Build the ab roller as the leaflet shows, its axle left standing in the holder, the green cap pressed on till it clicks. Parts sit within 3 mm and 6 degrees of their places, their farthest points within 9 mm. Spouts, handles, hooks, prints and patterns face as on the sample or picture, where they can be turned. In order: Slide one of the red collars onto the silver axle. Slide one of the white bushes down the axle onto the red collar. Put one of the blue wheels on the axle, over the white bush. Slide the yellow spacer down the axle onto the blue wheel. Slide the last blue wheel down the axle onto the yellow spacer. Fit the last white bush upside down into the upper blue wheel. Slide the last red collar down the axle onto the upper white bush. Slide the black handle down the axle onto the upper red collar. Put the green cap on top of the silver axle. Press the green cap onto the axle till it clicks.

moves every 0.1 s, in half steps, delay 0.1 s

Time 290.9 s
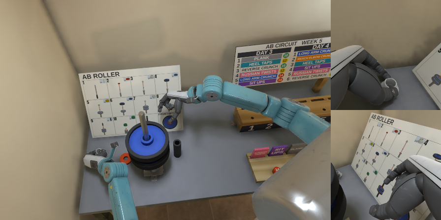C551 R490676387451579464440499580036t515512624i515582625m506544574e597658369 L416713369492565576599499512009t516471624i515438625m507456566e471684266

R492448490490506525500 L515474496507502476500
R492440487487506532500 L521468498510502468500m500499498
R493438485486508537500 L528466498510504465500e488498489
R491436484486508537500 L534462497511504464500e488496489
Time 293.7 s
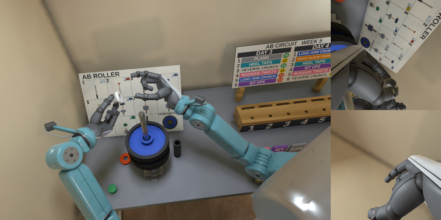C551 R472618370410464475477490597043t515507624i515586625m506544574e572683335 L453628366540462583478408469010t516471624i515438625m507455563e461670275

L511450498509502472500e499492504
L508464499508502479500e494494498
L503480500504502488500e493498495
L500494500
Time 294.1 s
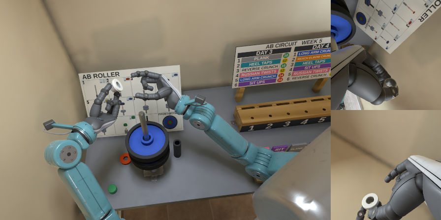C551 R472618370410464475477490597043t515507624i515586625m506544574e572683335 L455616365532449580457417463010t516471624i515438625m507455563e459668275

hold
hold
R488494496t500504500i500498500e494492505
R475488494t500506500i500495500e484484509
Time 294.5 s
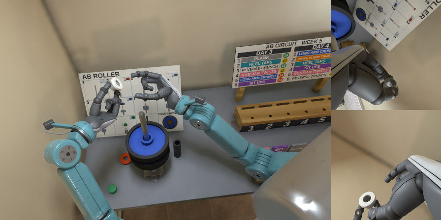C551 R472617370410464475478490597042t515508624i515586625m506544574e572683336 L455615365532448579457417464010t516471624i515438625m507455563e459668275

R464484492e474478506
R461482490t500504500i500495500e469478505
R464482489t500503500i500495500e472478505
R467486492t500503500i500495500e477480506
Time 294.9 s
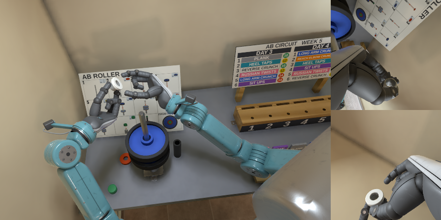C551 R464614368410464475477490597033t515514624i515580625m506544574e566678337 L455615365532448580457417464010t516471624i515438625m507455563e459668275

R477490494t500503500i500495500e485484504
R485494497t500504500i500495500e491490503
R492496497t500504500i500495500e496494502
Rt500504500i500495500
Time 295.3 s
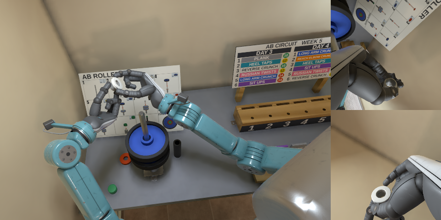C551 R460612367410464475477490597027t515517624i515575626m507544574e564676338 L455615365532448579457417464010t516471624i515438625m507455563e459668275

Rt500504500i500495500
Rt500504500i500495500
Ri500495499
Rt501514497i502486496m500500498
Rt502524494i503477493m500500497
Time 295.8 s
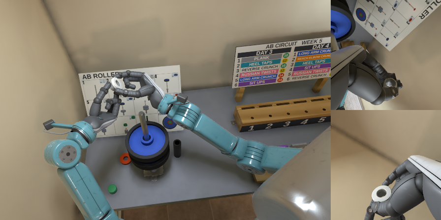C551 R460612367410464475477490597022t515519625i515570626m507544574e564675338 L455615365532448579457417464010t515471624i515438625m507455563e459668275

Rt503528492i504474491m500500497
Rt502528492i503473491m500500497
Rm500500497
Rm500500497 Lt502480494i503520493
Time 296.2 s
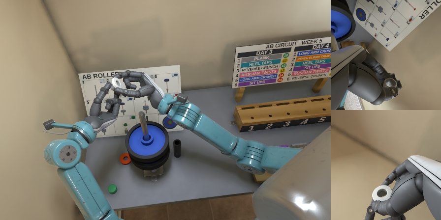C551 R460612367410464475477490597020t515522624i516569625m507544571e563675338 L455615365532448580457417464009t515471624i515438625m507455563e459668275

R500500500m500500497 L500498500t501493498i501507498
R500498500 L500496500t500501500i500499500
Rm500500497 Lt500502500
Lt500502500i500499500
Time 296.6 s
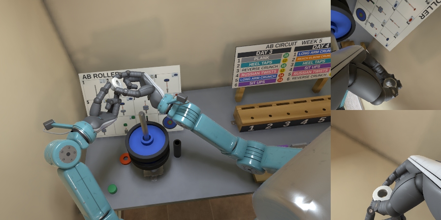C551 R460612367410464475477490597019t515522624i514569625m507544567e563675338 L455615365532448580457417464012t515472624i515435626m507455563e459668275

Rm500500497 Lt500502500i500499500
L498500499t500505500i500495500m500500502
L495508489498500506500t500504500i500494499m500501506
Ri505474491m500501499 L489520478498500513500m499500507
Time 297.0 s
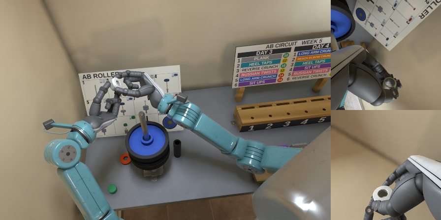C551 R460612367410464475477490597019t515522624i514568625m507544564e563675338 L455615365532448579457417464015t515474624i515433626m507455563e459668275

L483532471496500524500i500498500m499500506
R503500500501500498500e506498512 L480540469494502533500m499500506
R511502498504498491500e525492537 L479546474493502539500m500500502
R521504495505496482500e543484561 L482550477493502539500i500501500m500500502
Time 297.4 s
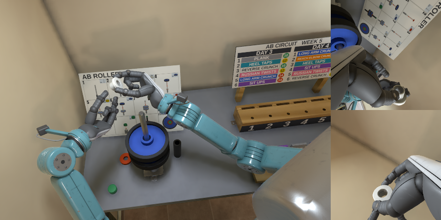C551 R460612367410465475477490597019t514522624i518569625m507545563e566675341 L451623359542458581474409467020t515477624i515428625m506456572e454669268

R529502493508492474500e553470578 L481554482493502539500m500500502
R532502493511490466500e558454584 L481558485493502539500
R532500493512490462500e557440583 L482560487493502539500
R535500492512492462500t505526492e548440568 L482564490493502539500m500500501
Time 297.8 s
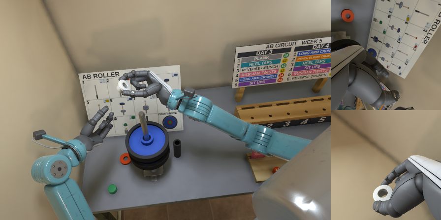C551 R465613366406483469471489595019t513522624i518568625m507545563e574669354 L448633356551474582498404471020t515477624i515429625m506457573e452669262

R535500492511492464500e542440556 L481566492493502539500
R533500491511490464500e538436551 L481566492493500539500
R532500493512490462500 L483566493493500539500
R530500492512490462500 L483568496493502539500
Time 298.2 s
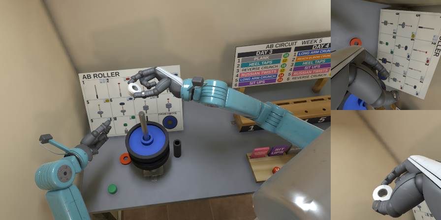C551 R473615363408515463461491592019t515523624i518569625m507545563e585653369 L444650353557497582528407477020t515477624i515429625m506457574e451672255

R531498490512490462500 L483568496493502539500
R530500489511490464500 L483568493491500538500
R527502489511490464500 L485566494493500539500
R526506491511490464500t505526492 L483568496493502539500
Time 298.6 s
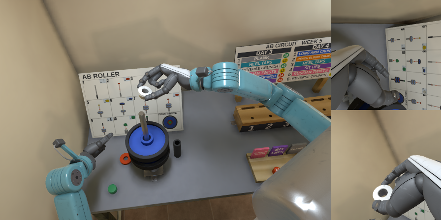C551 R480616361419542459453495588019t515523624i518569625m507545563e588640374 L441666352556518581553417482020t515477624i515429625m506457574e451674249

R522506489510492468500 L485568494493502539500
R517506490508494474500 L486566492493502539500
R509504494504496483500 L486564492493502539500
L486562492494500537500
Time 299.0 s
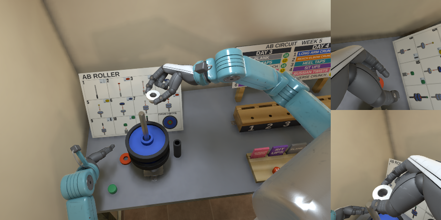C551 R485618359432561459448500585019t517523624i518569625m507545563e588632375 L437681351549538579575435484020t515477624i515429625m506457574e452677244

L489554492494500533500
L491542492494500525500
L493524495497500515500
hold
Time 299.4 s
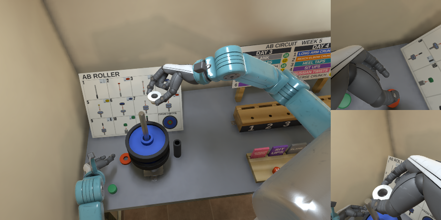C551 R485618359433562459448500585019t517523624i518569625m507545563e588632375 L435691349540550577586452486020t515477624i515429625m506457574e454678241

L500500500
hold
R497500498 L502500501500502500500t500504501i500497500
R482504490 L500504503499506504500t500509501i500491500
R469508481 L499510504501512508500t501514500i500486500
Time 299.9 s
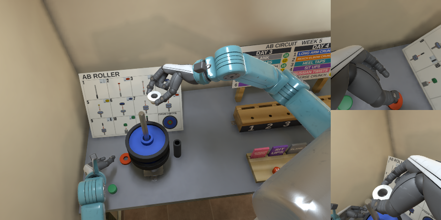C551 R485618359433562459448500585019t517523624i518569625m507545563e586632374 L434692349540551576588454485022t515479624i515427625m506457574e454679241

R461510475 L498512506502520514500t501517500i500483500
R461510475 L498514506502526518500t500514500i500487500
R469508481e477496491 L497514508503530519500t500509500
R479508488e486496495 L499516509503532519500
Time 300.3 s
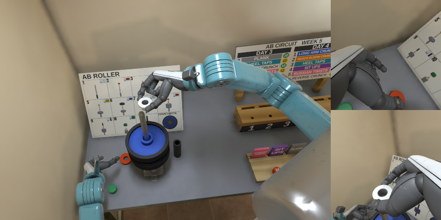C551 R478620354433562458447501585019t518523624i518569625m507545563e581632373 L434695350544554571589462473046t515495625i515411626m506457574e453677240

R490514493 L500516507502532521500
R497520498 L500516507502532521500
R500524500 L499512509503530519500
R502530501 L499514509503530519500
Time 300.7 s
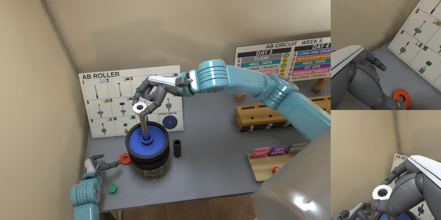C551 R475624353433562459448500585019t518523624i518569625m507545563e579634372 L434699352552561560583478449052t515499624i515408625m506457574e450674241

R500554500 L499514509502530521500
R499578502 L501516508502532521500
R500598500 L505514511503532519500
R502606501e527562492 L506514509503530519500
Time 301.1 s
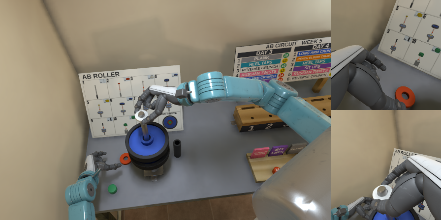C551 R475634353433562459448500585019t518523624i518569625m507545563e581640371 L435701353555567550574490433052t515499624i515408625m506457574e448672243

R502594501e526552491 L507510507503524517500
R500576500e518542491 L507508505501518513500
R501554498e513530492 L503504502503510507500
R500538500500500500500
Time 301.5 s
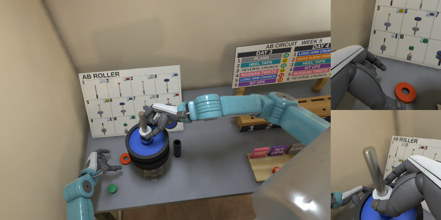C551 R475655353433562458447500585019t518523624i518569625m507545563e587653369 L436704354555573541560500420052t515499624i515408625m506457574e448672247

R502528501 L500500500500500500500
R502528501
R502520501
Rt499525492i501477491
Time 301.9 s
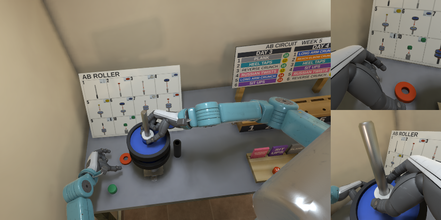C551 R475661352433561458447500585013t519526623i518564624m507545563e588656368 L436704354555573541560500420052t515499624i515408625m506457574e448672247

hold
Rt499519494i501482494
hold
hold
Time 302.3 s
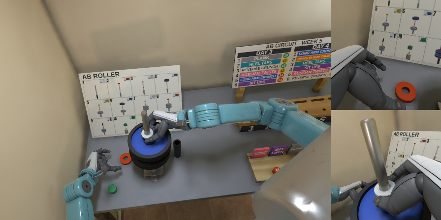C551 R474660352432561459447499585006t518531622i516559623m507545563e588656368 L436704354555573541560500420052t515499624i515408625m506457574e448672247

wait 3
R504504505t500517495i503485495
R504498505t500507498i501494498
Rt500499500i499500500
Rt500499500i499501500
Rt500499500i500501500
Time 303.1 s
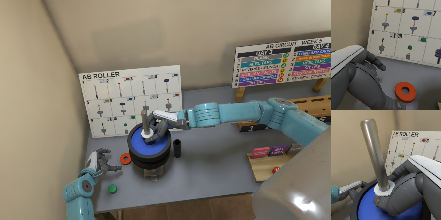C551 R474660352433561459447500585009t518529623i516560623m507545563e587656368 L436704354555573541560500420052t515499624i515408625m506457574e448672247

R503496502t500499500i500501500
R505486503t500496500i500504500
R505474503t499489501i499513501m500499505
R503466502t498487501i499516501m500499506
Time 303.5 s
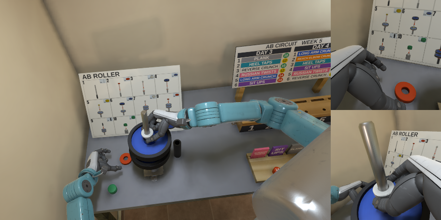C551 R475659353433562459447500585012t518527623i516563623m507545563e587655368 L436704354555573541560500420052t515499624i515408625m506457574e448672247

R504468501t498492501i499511501m499500507
R503480500i500504501m499500506
Rt499501501m500500505
hold
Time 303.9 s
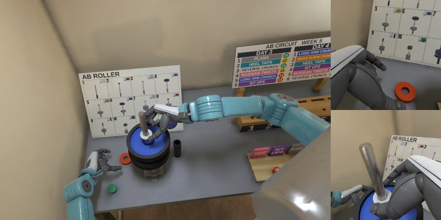C551 R476653353433562459448500585029t516516624i515577625m506544571e587652370 L436704354555573541560500420052t515499624i515408625m506457574e448672247

R500500500m500500502
Rt500504500i500498500
R500502500t500509500i500492500
Rt500512500i500488500
